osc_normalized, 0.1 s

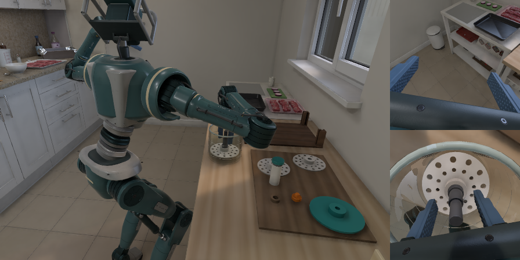R 325 -270 92, 1 0 -100, -28 -96 -1, 58. L 339 386 443, 88 2 -47, -16 -93 -33, 110. Base. Camera -479 -822 590, 67 61 -43, 68 -73 1

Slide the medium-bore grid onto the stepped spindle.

[-0.003, -0.005, 0.133, 0.000, -0.016, -0.015, -0.06, 0.000, 0.000, 0.000, 0.000, 0.000, 0.000, -1.00, 0.000, 0.000, 0.000]
